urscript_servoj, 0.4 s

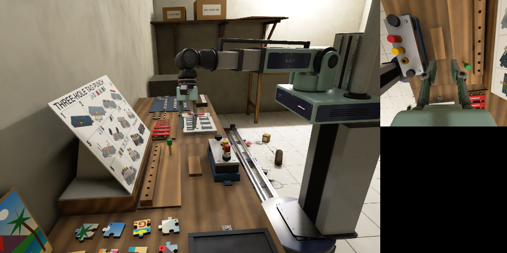R joints -18 94 71 71 14 -88 -66, 627 242 154, 2 26 -97, 99 -11 -1, 32. Torso joints 687. Base. Camera 647 980 443, -3 -93 -37, -100 5 -3
servoj([-0.3093, 1.6329, 0.071, 0.071, 0.2445, -1.5307, -1.1517])
rq_move(170)
set_torso([0.687])
set_base([0.000, 0.000, 0.0000])

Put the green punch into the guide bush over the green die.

servoj([-0.2989, 1.5754, 0.110, 0.110, 0.0107, -1.5690, -1.0997])
